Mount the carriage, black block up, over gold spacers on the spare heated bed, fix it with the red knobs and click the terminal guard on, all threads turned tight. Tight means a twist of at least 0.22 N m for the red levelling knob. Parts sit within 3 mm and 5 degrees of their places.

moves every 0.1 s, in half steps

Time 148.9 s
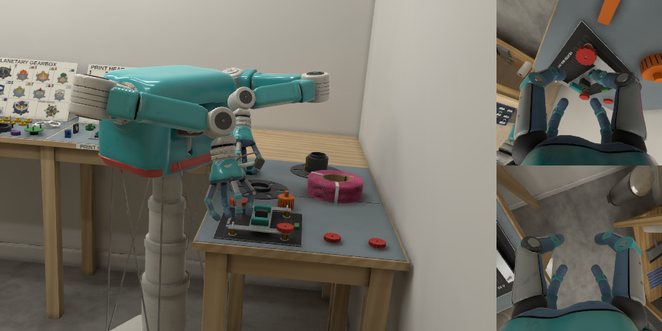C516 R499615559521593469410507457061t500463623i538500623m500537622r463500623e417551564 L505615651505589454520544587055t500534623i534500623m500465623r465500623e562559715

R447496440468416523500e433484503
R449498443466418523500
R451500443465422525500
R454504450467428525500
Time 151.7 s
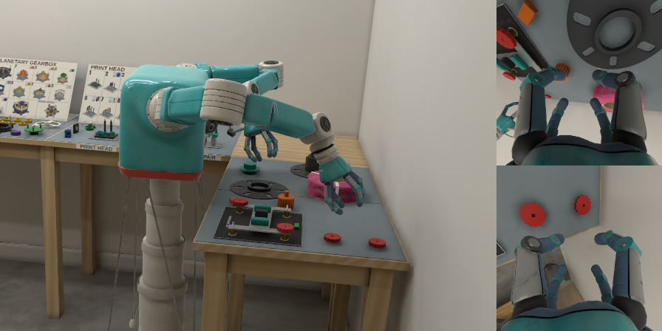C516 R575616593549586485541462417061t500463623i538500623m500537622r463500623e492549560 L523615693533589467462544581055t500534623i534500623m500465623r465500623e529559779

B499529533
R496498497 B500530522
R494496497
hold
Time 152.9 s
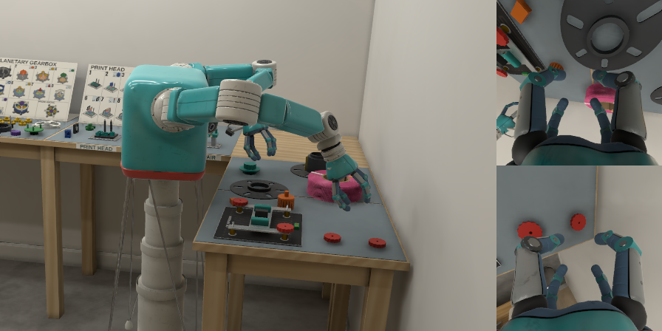C516 R581616601550586488547462420061t500463623i538500623m500537622r463500623e500549563 L523615697535589469456544578055t500534623i534500623m500465623r465500623e523559784

R506498501498496500500 B500500500
R516500503496492501500
R523512510494486501500
R529530499492484501500 L501498496500502500500
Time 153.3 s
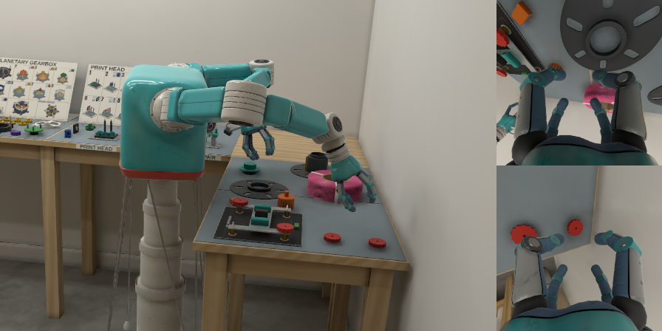C516 R585619603550586489553460426061t500463623i538500623m500537622r463500623e504550565 L522615698535589470456544578055t500534623i534500623m500465623r465500623e521559784

R525546496491482503500 L501498492
R516546501490480500500 L494496497
R513536508492484501500
R511526508496488501500 L499498504
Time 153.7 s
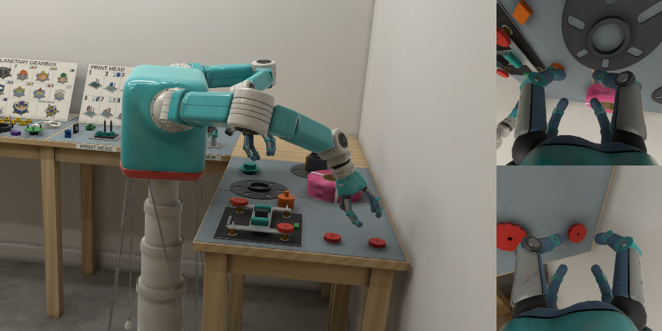C516 R589628602550586490562456434061t500463623i538500623m500537622r463500623e508555567 L522614697535589469457544579055t500534623i534500623m500465623r465500623e522559783

R505512505 L502498502500498500500
R500500502 L498498502
hold
hold
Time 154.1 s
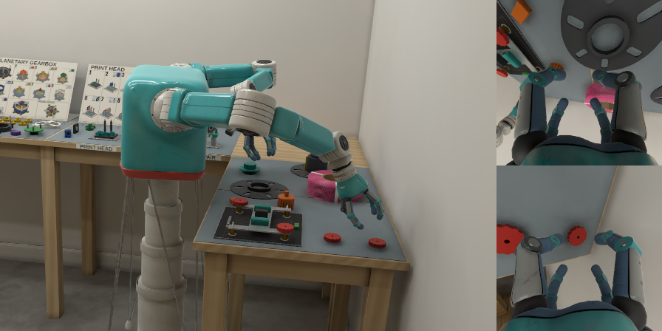C516 R589629602550586491563456436061t500463623i538500623m500537622r463500623e509555567 L523615697535589469456544578055t500534623i534500623m500465623r465500623e523559783

R500498500
hold
R500494500500500502500
R502490500501500506500
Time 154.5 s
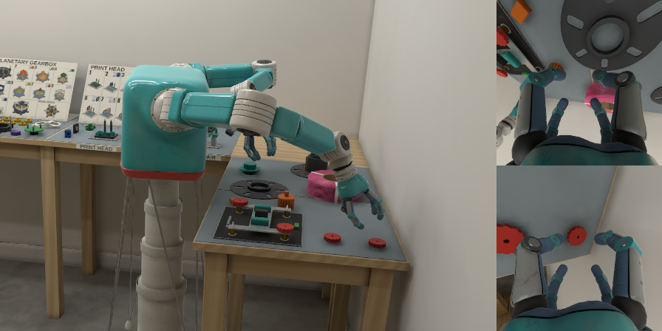C516 R590629602549586491564457436061t500463623i538500623m500537622r463500623e509555567 L523615697535589469456544578055t500534623i534500623m500465623r465500623e523559783

R510488500502500512500
R519488497503500519500
R525494494504500525500
R527508494505500531500
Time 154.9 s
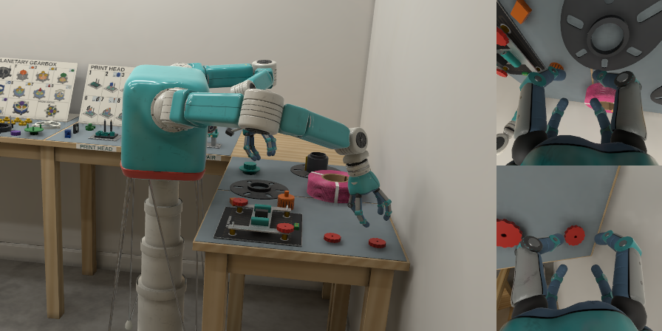C516 R594628602534594493570470435061t500463623i538500623m500537622r463500623e514555571 L523615697535589469456544578055t500534623i534500623m500465623r465500623e523559783

R525524496507500534500
R519534497507500534500
R513538496505500531500
R509540497504500527500
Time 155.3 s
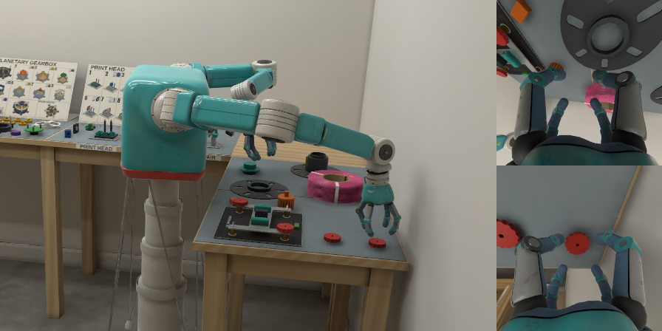C516 R597635601512599498574489434061t500463623i538500623m500537622r463500623e524562581 L523615697535589469456544578055t500534623i534500623m500465623r465500623e523559783

R504538499505500521500t500504500i495500500m500496500r504500500
R502532500504500515500m500496500
R498524498501500508500t500505500m500496500r504500500
R498516500t500504500i495500500m500496500r504500500
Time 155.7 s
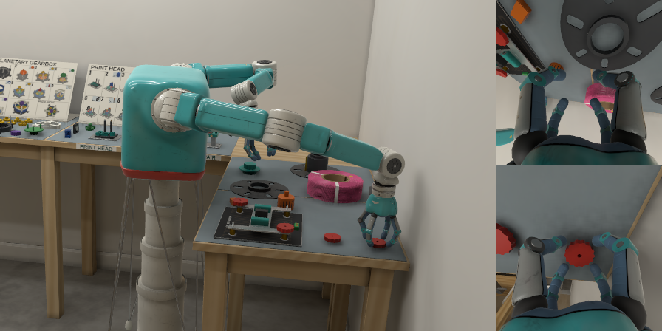C516 R598644601500600500575500434053t500467623i533500623m500534622r467500623e529569589 L523615697535589469456544578055t500534623i534500623m500465623r465500623e523559783

R498508500t500504500r504500500
Rt500504500i496500500m500497500r504500500
Rt500504500i496500500m500497500r504500500
Rt500504500i496500500m500497500r504500500
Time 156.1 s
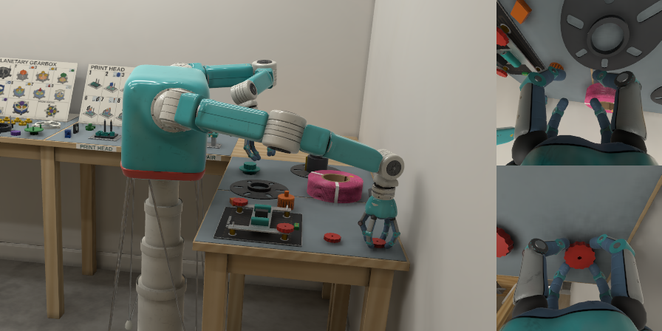C516 R598645601500600500575500434044t500472623i529500623m500530622r471500623e529570589 L523615697535589469456544578055t500534623i534500623m500465623r465500623e523559783

Rt500504500i496500500m500497500r504500500
Rt500504500i501500500m500497501r499500500
R498492500t500505498i492500497m500492498r508500497
R498484500t500511495i482500493m500483494r518500493
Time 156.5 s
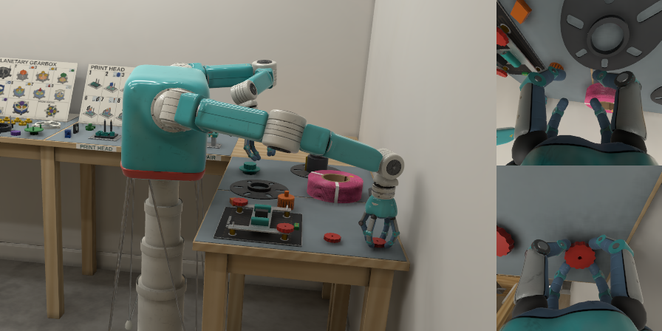C516 R598644601500600500575500434041t500475623i527500623m500529623r473500622e529570589 L523615697535589469456544578055t500534623i534500623m500465623r465500623e523559783

R498474500t500516493i475500489m500476489r525500489
R498462500r523500490
R498454500t500515493
R498454500
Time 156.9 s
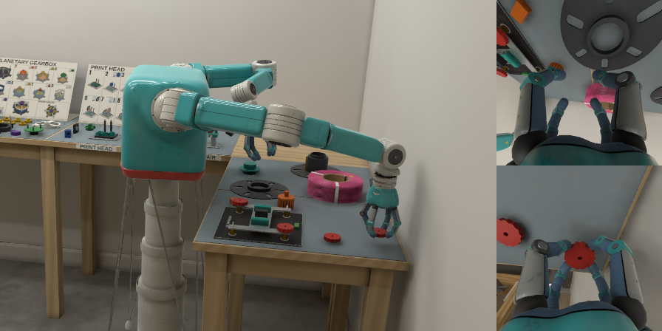C516 R598636601500600500575500434039t500475622i526500622m500528622r474500622e528566588 L523615697535589469456544578055t500534623i534500623m500465623r465500623e523559784

R498466500
R498482502
hold
hold
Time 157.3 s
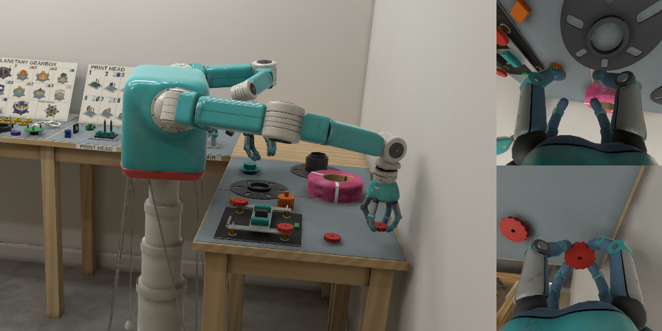C516 R598633601500600500575500434039t500476622i526500622m500528622r474500622e528564587 L523615697535589469456544578055t500534623i534500623m500465623r465500623e523559784

hold
R491488503501498496500
R484480510499494492500e478474474
R468468521499490484500e467458458
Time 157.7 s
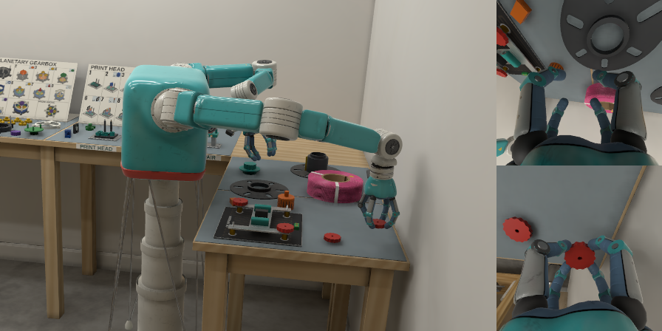C516 R596631603505600499577496436039t500476622i526500622m500528622r474500622e526561584 L523615697535589469456544578055t500534623i534500623m500465623r465500623e523559784

R452462534498486477500
R433464546498482475500
R422472554496480475500
R417480561495478479500
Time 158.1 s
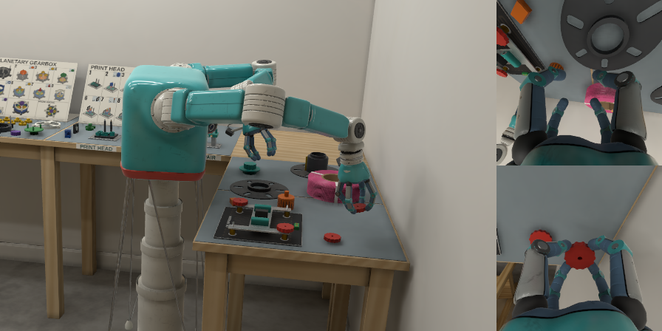C516 R584625611521598499582481446039t500476622i526500622m500528622r474500622e515552573 L523615697535589469456544578055t500534623i534500623m500465623r465500623e522559784

R412486564494478485500
R414492565495478493500
R414496563494478499500
R414498563495478507500
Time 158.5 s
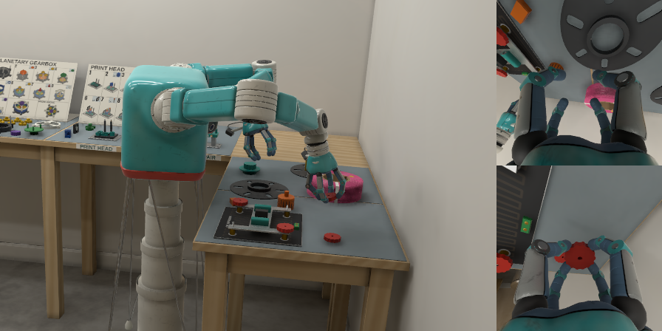C516 R564623627528596499589473463039t500476622i526500622m500528622r474500622e510549570 L523615697535589469456544578055t500534623i534500623m500465623r465500623e523559784

R414502563496478513500
R419508561497478520500
R423514558496480526500e535498534
R433520551497482528500
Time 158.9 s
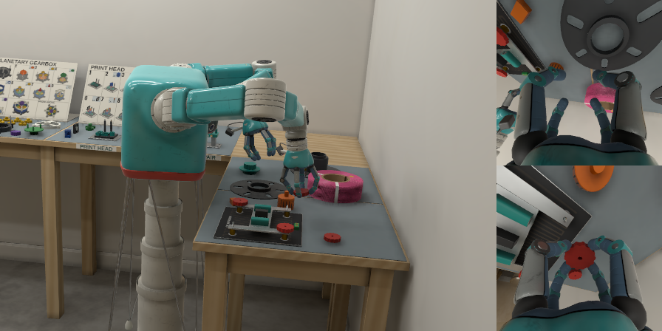C516 R548625639515599499596485476039t500476622i526500622m500528622r474500622e516549575 L523615697535589469456544578055t500534623i534500623m500465623r465500623e522559784

R444524543500482526500
R461522528501488518500
R477516516500492512500
hold
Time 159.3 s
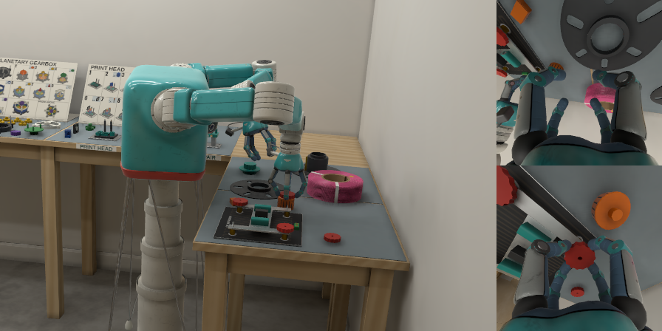C516 R539630646500600500599500487039t500476622i526500622m500528622r474500622e521551580 L523615697535589469456544578055t500534623i534500623m500465623r465500623e522559784

R496500501
hold
hold
R501502496i478501490r522501490
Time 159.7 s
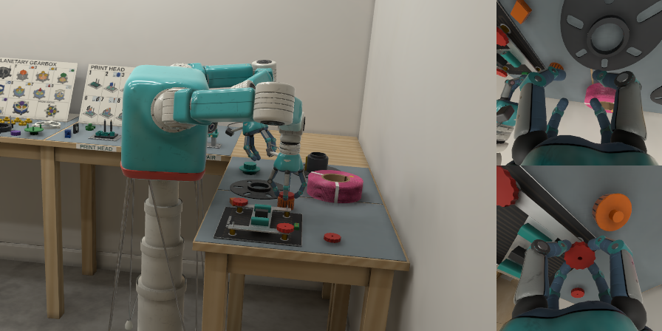C516 R539630646500600500599500487039t500476622i526500622m500528622r474500622e521552580 L523615697535589469456544578055t500534623i534500623m500465623r465500623e522559784

R503508492
R504514490
R504516490
R501516494
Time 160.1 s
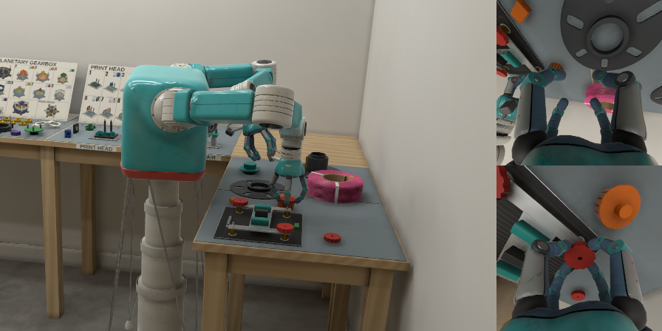C516 R540634644500600500599500486039t500476622i526500622m500528622r474500622e521553579 L523615697535589469456544578055t500534623i534500623m500465623r465500623e522559784

R500514498
R498510500i478501490m500477489r522501490
R498508500i478501490r522501490
Ri478501490r522501490
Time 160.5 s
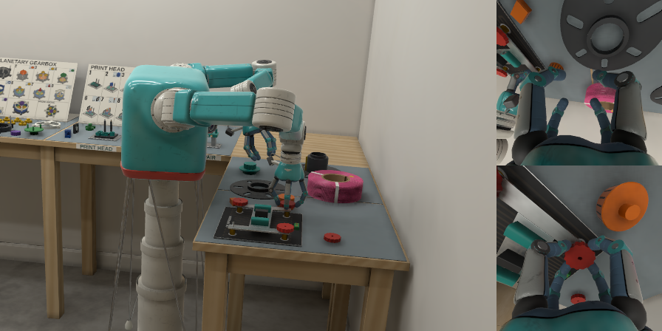C516 R540637644500600500599500486039t500475622i526500622m500528622r474500622e521555579 L523615697535589469456544578055t500534623i534500623m500465623r465500623e523559784

Ri478501490r522501490
Ri478501490r522501490
Ri478501490r522501490
Ri478501490r522501490
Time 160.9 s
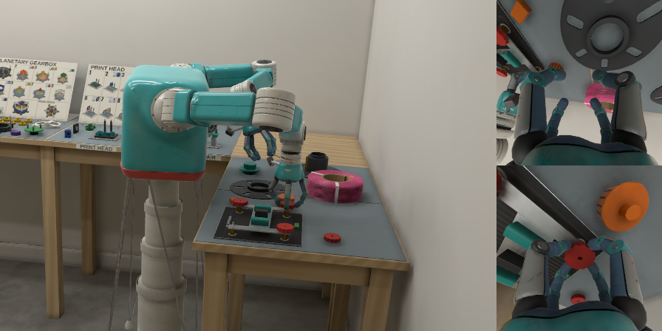C516 R540637644500600500599500486039t500475622i526500622m500528622r474500622e521555579 L523615697535589469456544578055t500534623i534500623m500465623r465500623e523559784

R500498500i478501490r522501490
Ri478501490r522501490
R498500500i478501490r522501490
Rt500511495i483501493m500482493r517501493
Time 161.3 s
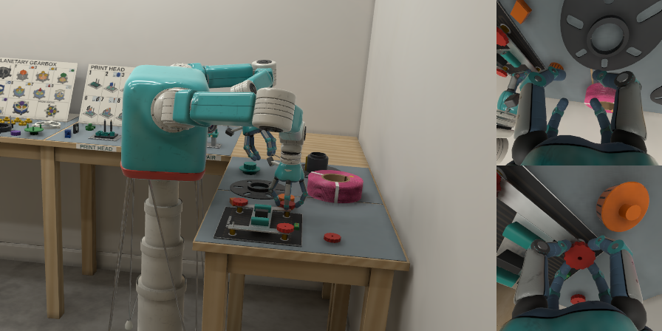C516 R540637644500600500599500486039t500475622i526500622m500528622r474500622e521555579 L523615698535589469456544578055t500534623i534500623m500465623r465500623e523559784

R500502500t500504498i494500498m500494498r506500498
R500502500t500499500i501500500m500501500r499500500
Rt500498500i502500500m500502500r498500500
Rt500497500i503500500m500503500r497500500
Rt500496500i504500500m500504500r496500500
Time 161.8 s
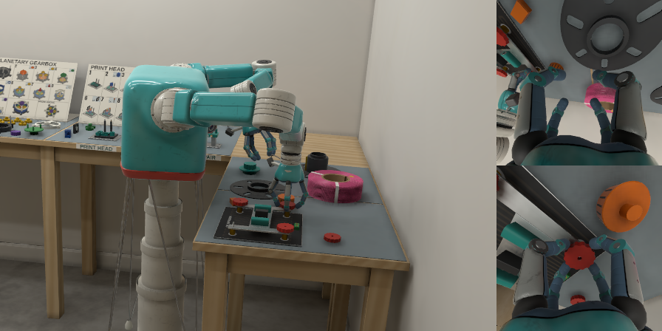C516 R540637644500600500599500486044t500473622i528500623m500530622r471500622e522556579 L523615697535589469456544578055t500534623i534500623m500465623r465500623e522559784

R498498500t500493500i505500500m500505500r495500500
Rm500503501
Ri503500501r497500501
R500490498500500498500t500496501i505500501m500504501r495500501
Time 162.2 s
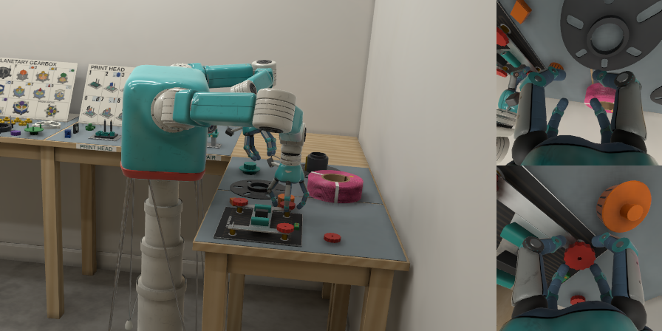C516 R540637644500600500599500486055t500466623i533500623m500534623r466500623e522556579 L523615697535589469456544578055t500534623i534500623m500465623r465500623e522559784

R501478492499498492500
R508460477499494484500i503500500m500503500
R519444459498492477500t500499500
R530442440496490473500
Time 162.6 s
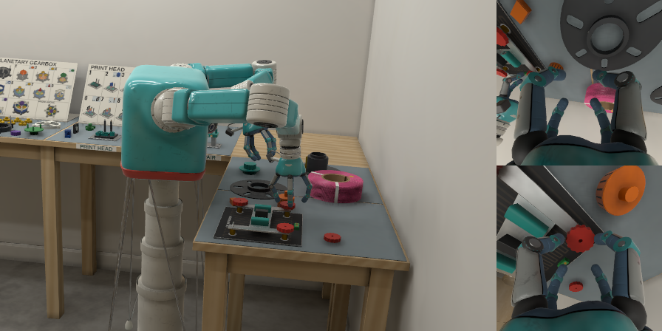C516 R543630639511599499599489490061t500463623i537500623m500537623r463500623e516551574 L523615698535589469456544578055t500534623i534500623m500465623r465500623e523559784

R542454422495488469500e432472448
R548470411493488468500
R550486407489490472500
R548504411488490476500
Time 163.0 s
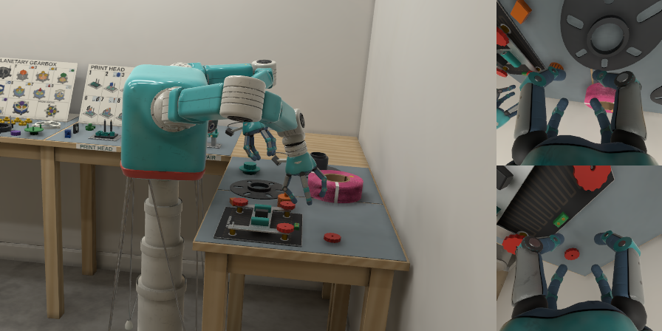C516 R553623620533594496594467500062t500462623i537500623m500538623r462500623e501548564 L523615697535589469456544578055t500534623i534500623m500465623r465500623e523559784

R546520419488490478500
R535526435489494482500
R521524461492496488500
R509516481495498493500
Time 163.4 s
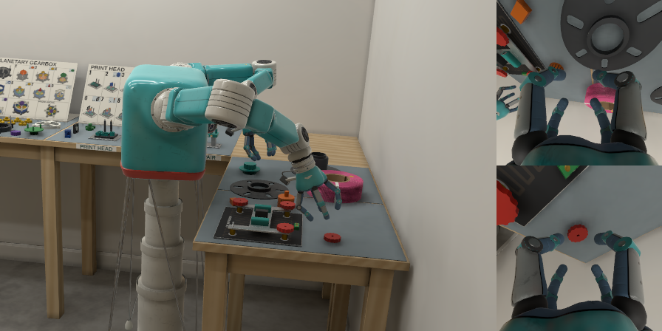C516 R561628606545589491589455508062t500462623i537500623m500538623r462500623e496550560 L523615697535589469456544578055t500534623i534500623m500465623r465500623e523559784

hold
R498500500
hold
hold
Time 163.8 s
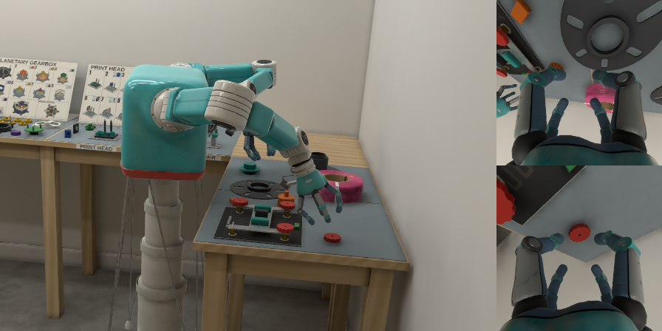C516 R562630605546588490589454509062t500462623i537500623m500538623r462500623e496551560 L523615697535589469456544578055t500534623i534500623m500465623r465500623e522559784

R502492500501500504500
R508488499502500511500
R516492499503500521500
R522502500505500529500
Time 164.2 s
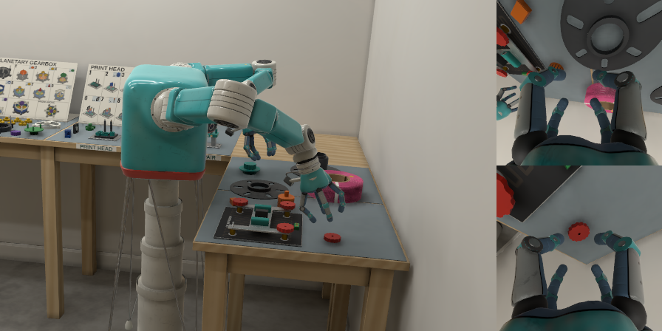C516 R563629605539592491592462508062t500462623i537500623m500538623r462500623e498550561 L523615697535589469456544578055t500534623i534500623m500465623r465500623e522559784

R524516502507500534500
R522530502508500536500e550508531
R514540500508500534500
R510540500507500532500t500504500i496500500m500496500r505500500
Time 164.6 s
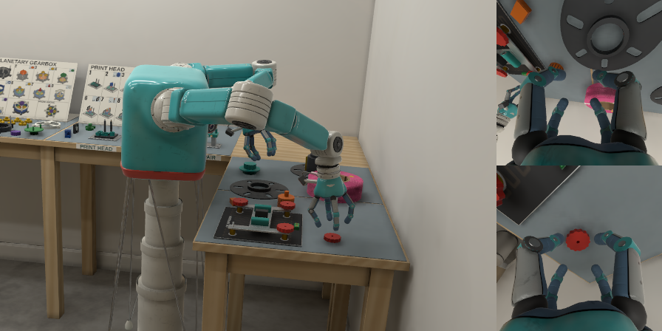C516 R568635606514599497599486506062t500462623i537500623m500538623r462500623e508552567 L523615697535589469456544578055t500534623i534500623m500465623r465500623e523559784

R504540499504500525500t500505500i495500500m500495500
R500536500504500515500t500505500i495500500m500495500r505500500
R498526500503500509500t500505500i495500500m500495500r506500500
R498514500t500505500i495500500m500495500r505500500
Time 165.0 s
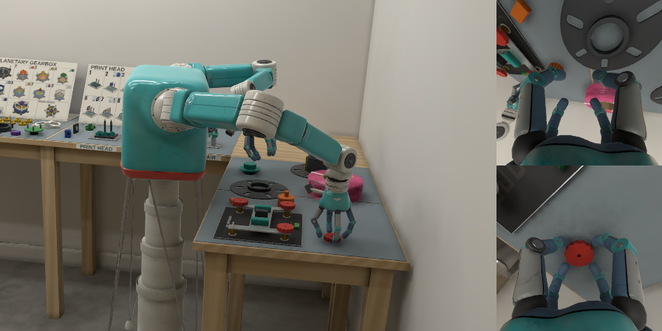C516 R568643605500600500600500506052t500468623i533500623m500533623r467500623e513557570 L523615697535589469456544578055t500534623i534500623m500465623r465500623e522559784

Rt500505500i495500500m500495500r506500500
Rt500505500i495500500m500495500r506500500
Rt500505500i495500500m500495500r506500500
Rt500501499i498500499m500498499r502500499
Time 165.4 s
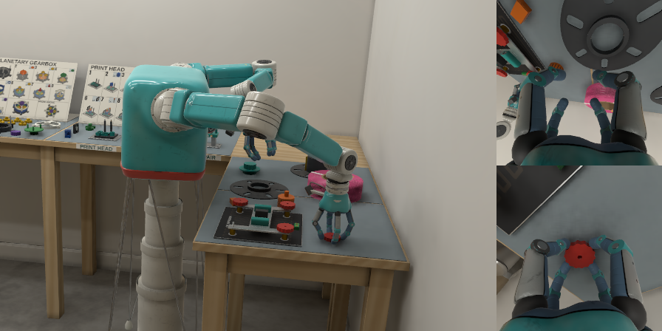C516 R568644606500600500600500506042t500473624i528500624m500529624r473500624e514557571 L523615697535589469456544578055t500534623i534500623m500465623r465500623e522559784

Rt500507497i488500496m500488496r511500496
Rt500514494i479500491m500479491r521500491
R498490500t500518492i474500488m500475488r526500487
R498480500r525500488
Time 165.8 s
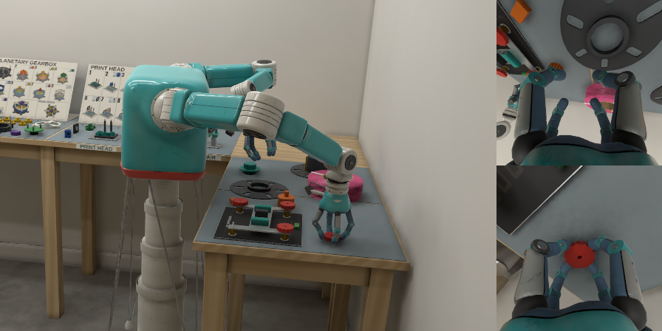C516 R568644606500600500600500506039t500474623i527500623m500527623r474500623e513557570 L523615697535589469456544578055t500534623i534500623m500465623r465500623e522559784

R498466500m500476489
R498456500
R498454500
R498460500
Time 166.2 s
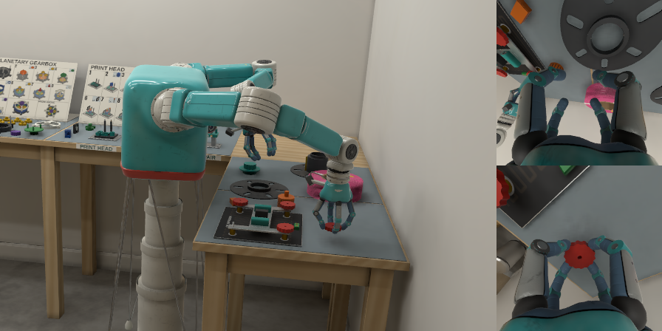C516 R568636605500600500600500506039t500475623i526500623m500527623r474500623e511554569 L523615697535589469456544578055t500534623i534500623m500465623r465500623e522559784

R498476500
R498490500
hold
hold
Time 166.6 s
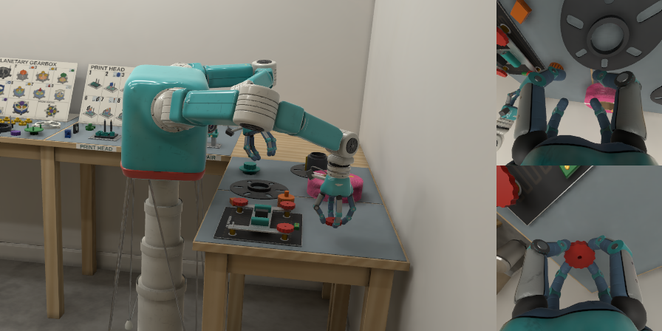C516 R568633605500600500600500506039t500475623i526500623m500527623r474500623e511553569 L523615697535589469456544578055t500534623i534500623m500465623r465500623e522559784

R498488502500496500500 L500496498497490504500
R493478505500490500500 L505496497492476511500
R486464510500480500500 L509496495485454518500
R477454516500474498500 L513496494480436525500
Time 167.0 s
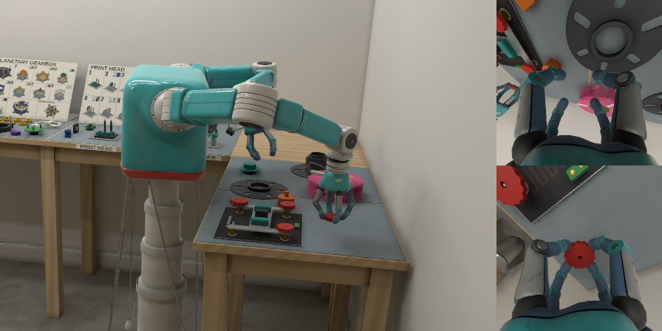C516 R567629606500600500599500514039t500475623i526500623m500527623r474500623e509551569 L524614697534589471439544566055t500534623i534500623m500465623r465500623e523561783

R465452525498468500500 L515498492477424529500
R458456533498466500500 L517496493475418528500
R453464539500466500500e485478495 L517498493475416528500
R447472540500466500500 L518498491477414529500
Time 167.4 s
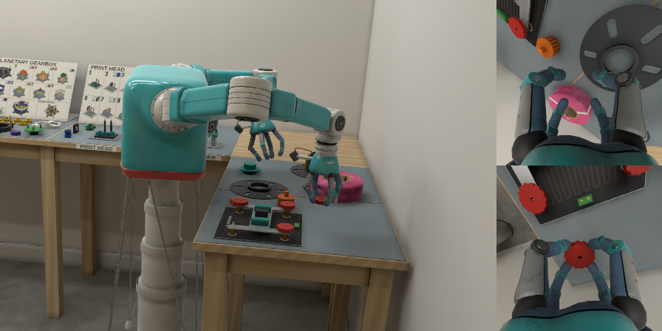C516 R559620613500600500592500538039t500475623i526500623m500527623r474500623e506547567 L528614695530592474406534510055t500534623i534500623m500465623r465500623e523567781

R444480541500464500500 L518496491479414529500
R444484541500466500500 L518496491479414527500
R444488543500466502500 L517498493479414527500
R444492545500466502500 L517498493480412525500
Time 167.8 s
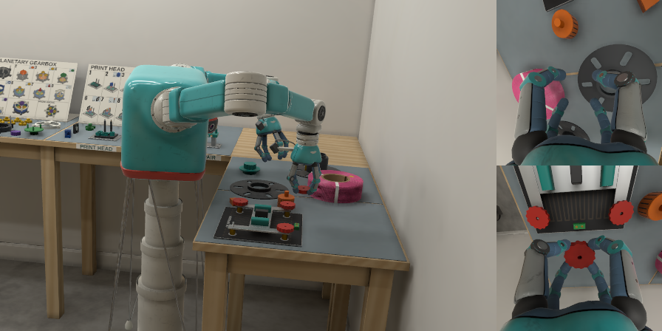C516 R547617623500600500579500561039t500475623i526500623m500527623r474500623e504545567 L532614693525594477416510446055t500534623i534500623m500465623r465500623e524572777

R448496542500468500500 L518498491482412523500
R453500537500470500500 L518498491484412524500
R465502527500478500500 L518498491484412524500
R479502517502486500500 L520498491484410522500
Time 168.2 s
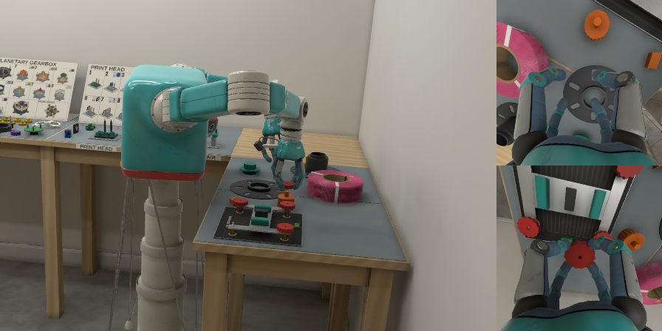C516 R538617630500600499565500576039t500475623i526500623m500527623r474500623e506545568 L536615692522596481460491409055t500534623i534500623m500465623r465500623e524576773

R488500508 L518498491486410520500e499520480
L518496491486412520500e498522473
L517498493489410518500
R500498500 L517498493489408518500
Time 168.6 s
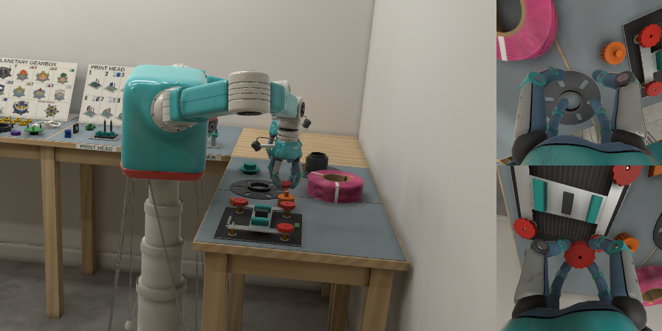C516 R536617632500600500562500578039t500475623i526500623m500527623r474500623e506545568 L540614690517597484528480406055t500534623i534500623m500465623r465500623e524580768

L518498491489408516500
L518498491491408517500e500498476
L518498491493410517500e501486480
L517498493493410515500
